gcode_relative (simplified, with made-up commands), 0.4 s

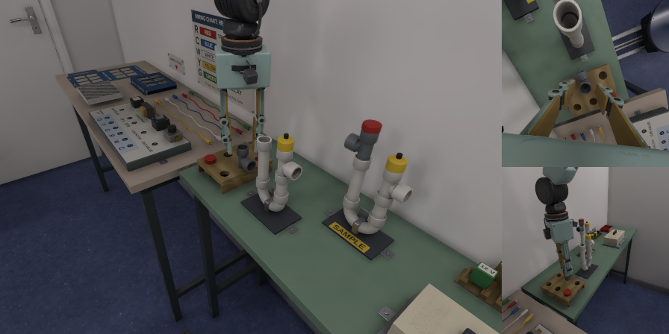R 907 56 118, 0 0 -100, -87 50 0, 55. Camera 512 -493 517, 50 65 -58, 79 -61 1

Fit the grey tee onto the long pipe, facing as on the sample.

G91 G1 X-0.4 Y-0.1 Z-8.0 A0.0 B0.0 C0.0 S55.1
